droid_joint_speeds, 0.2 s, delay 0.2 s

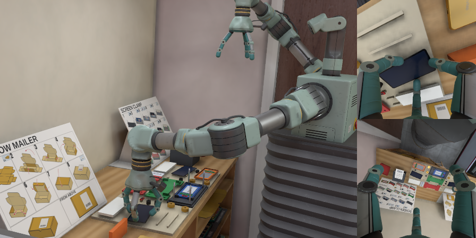R joints 132 9 -81 78 -106 143 114, 382 2 512, 0 0 -100, 0 100 0, 142, tips 0 -82 147, 71 41 147, -71 41 147. L joints 50 74 -60 83 -128 96 89, 424 564 27, 0 0 -100, -36 93 0, 60, tips 0 36 140, 34 -18 141, -34 -18 141. Torso joints 412. Base. Camera -282 1517 577, 51 -84 -20, -85 -53 6

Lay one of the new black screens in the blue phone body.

[0.00, 0.00, 0.00, 0.00, 0.00, 0.00, 0.00, 0.00, 0.000, 0.000, 0.000, 0.000, 0.000, 0.000, 0.000, 0.000, 0.000, 0.04, 0.02, 0.00, 0.04, -0.02, 0.07, -0.01, 0.69, 0.000, 0.000, 0.000, 0.000, 0.000, 0.000, 0.000, 0.000, 0.000, 0.000, 0.000, 0.000, 0.00]
